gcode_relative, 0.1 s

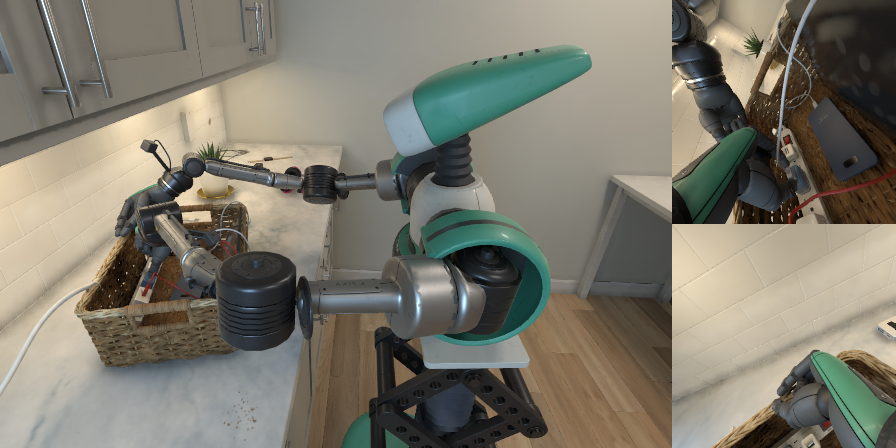R 744 -70 1071, 21 81 -55, 87 -41 -28, 0, tips 15 37 125, 16 57 126, 6 44 74, -10 39 64, -22 39 59. L 658 -21 1008, 41 7 -91, -29 96 -6, 8, tips 15 -31 124, 16 -63 125, 7 -45 63, -10 -43 56, -22 -42 51. Base. Camera 202 648 1494, 6 -88 -47, -100 -7 1

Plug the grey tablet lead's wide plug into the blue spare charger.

T1 M100 (ring) 0.0 1.0 0.2
T2 G91 G1 X-1.6 Y0.0 Z2.9 A0.0 B0.0 C0.0 S13.9
T2 M100 (index) 0.1 1.0 0.0
T2 M100 (ring) 0.0 1.2 4.2
T2 M100 (little) -0.1 1.2 0.1
